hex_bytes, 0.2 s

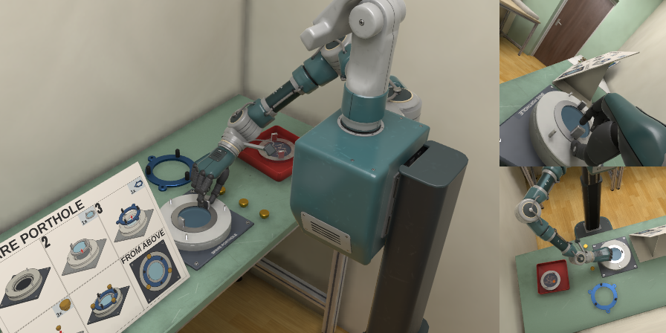R -76 1053 1267, -25 92 -30, -55 -39 -74, 16, tips 15 25 124, 15 69 125, 7 43 71, -10 41 64, -22 39 58. Base. Camera 1112, 2 60 80, 100 -3 0

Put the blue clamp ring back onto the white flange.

80580C7E9800800800BB57FE7F08008008008008007FF80E800800800800800800800800800
